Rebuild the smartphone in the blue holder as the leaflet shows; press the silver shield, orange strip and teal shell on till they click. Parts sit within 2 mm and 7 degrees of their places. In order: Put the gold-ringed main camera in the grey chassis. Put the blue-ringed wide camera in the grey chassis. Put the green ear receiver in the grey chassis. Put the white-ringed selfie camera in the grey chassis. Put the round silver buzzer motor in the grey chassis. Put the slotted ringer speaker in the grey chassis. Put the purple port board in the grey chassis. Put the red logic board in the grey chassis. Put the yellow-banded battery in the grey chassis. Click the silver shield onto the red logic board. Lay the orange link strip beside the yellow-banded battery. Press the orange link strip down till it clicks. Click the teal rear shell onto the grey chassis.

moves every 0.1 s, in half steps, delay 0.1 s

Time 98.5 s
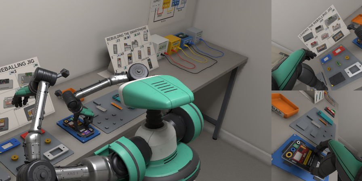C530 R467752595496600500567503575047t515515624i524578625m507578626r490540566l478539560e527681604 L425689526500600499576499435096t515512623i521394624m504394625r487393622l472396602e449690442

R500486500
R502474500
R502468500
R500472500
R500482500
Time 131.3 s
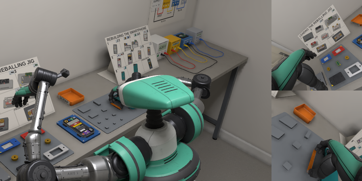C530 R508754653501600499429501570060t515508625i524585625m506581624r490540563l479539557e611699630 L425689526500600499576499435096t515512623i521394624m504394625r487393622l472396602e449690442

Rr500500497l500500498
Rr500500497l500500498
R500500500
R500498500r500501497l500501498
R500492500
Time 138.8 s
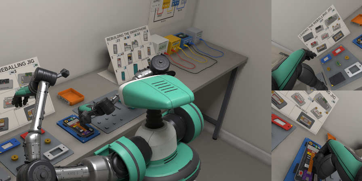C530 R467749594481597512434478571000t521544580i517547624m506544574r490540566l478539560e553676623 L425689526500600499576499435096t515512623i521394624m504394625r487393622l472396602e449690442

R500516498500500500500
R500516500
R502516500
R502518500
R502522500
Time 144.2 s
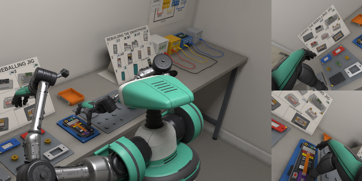C530 R471743600483598513442479579084t515496624i523594626m506596625r490540566l479539560e559673624 L425689526500600499576499435096t515512623i521394624m504394625r487393622l472396602e449690442

R563490584493548493500t500505499i500496500m500495500e547502516
R565496588495550494500t500503498i500496500m500496500e545506516
R564500590495550494500t500501500i500496500m500495500r500500499e543508514
R565500588492552495500t501519500i500488500m500488499r500500497l500500498e543512514
R564500590492552495500t500503500i500499500m500499500r500500499l501500500e543514514
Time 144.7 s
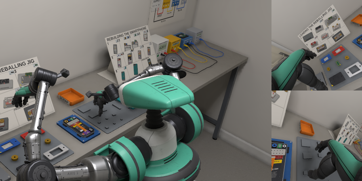C530 R488741622494599512481487597066t515505625i523586625m506586625r490540566l479539560e572675628 L425689526500600499576499435096t515512623i521394624m504394625r487393622l472396602e449690442

R564500590492552495500t500499499i500503500m500504500r500500501e541512512
R566500590492550497500l500500501
R567498588494550497500
R567500588494550497500
R565500588492552499500e530512505
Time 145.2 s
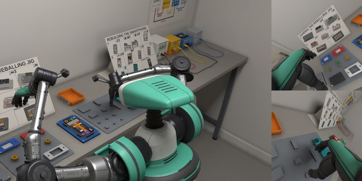C530 R506741646500600506526494596065t515507624i523587626m506587625r490540566l478539560e583680631 L425689526500600499576499435096t515512623i521394624m504394625r487393622l472396602e449690442

R565500588492550501500
R559502579494546501500
R554510569496540500500
R534522547498526500500
R518528524500514500500
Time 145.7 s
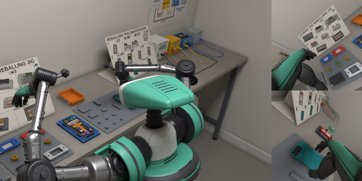C530 R522743667501600499564500577065t515507624i523587626m506587625r490540566l478539560e588684633 L425689526500600499576499435096t515512623i521394624m504394625r487393622l472396602e449690442

R507526509
R502516502
hold
hold
hold
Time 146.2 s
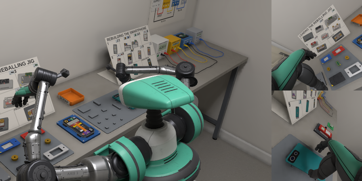C530 R523747668501600500566500575065t515507624i523587626m506587625r490540566l478539560e588686633 L425689526500600499576499435096t515512623i521394624m504394625r487393622l472396602e449690442

hold
hold
R498498498
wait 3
R502500500
R502504500
R502510500498500500500e500500500
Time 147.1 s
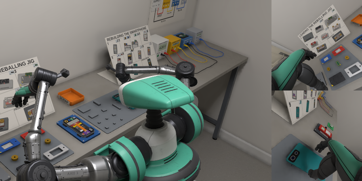C530 R522748668501600500566500575065t515507624i523587626m506587625r490540566l478539560e588686633 L425689526500600499576499435096t515512623i521394624m504394625r487393622l472396602e449690442

R500518500e496498500
R500520500
R500518500
R500514500
hold
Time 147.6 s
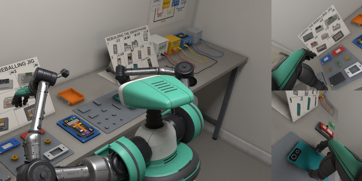C530 R522752668501600499566500575065t515507624i523587626m506587625r490540566l478539560e587687633 L425689526500600499576499435096t515512623i521394624m504394625r487393622l472396602e449690442

R500502498
Rt500505500i500498500m500497500
Rt500507500i501500500m500495500
R502500500
Rt500506500m500495500
Rt500501500m500495500
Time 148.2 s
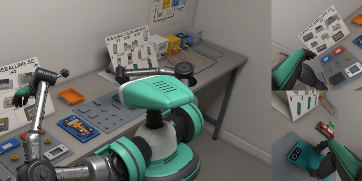C530 R523752668501600499566500575061t515510624i524587625m506585625r490540566l478539560e587687633 L425689526500600499576499435096t515512623i521394624m504394625r487393622l472396602e449690442

hold
Rm500495500
R500502500t500504500i499498500m500498500r500500499
Rt500509500i499496500m500497500r500500497l501500498
Rt500510500m500496499
Ri500497500r500500497l501501497
Rr500500497
Rr500500497l501500497
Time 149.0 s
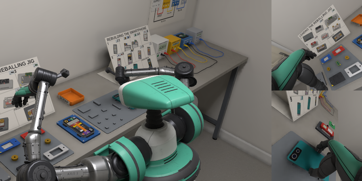C530 R522752668501600499566500575059t515511624i523584625m506585625r490540563l479540557e587687633 L425689526500600499576499435096t515512623i521394624m504394625r487393622l472396602e449690442

Rr500500497l500500498
hold
Rr500501497l500500498
R500500500
R500496500r500501497l500501498
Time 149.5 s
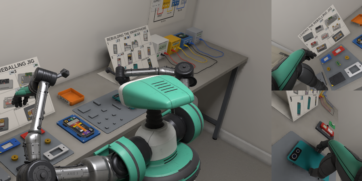C530 R522752668501600499566500575059t515511624i524584625m506585625r490540558l479540553e587687633 L425689526500600499576499435096t515512623i521394624m504394625r487393622l472396602e449690442

R500490502
R500478500
R498462496r499501499l500501499
R491450487
R473458468
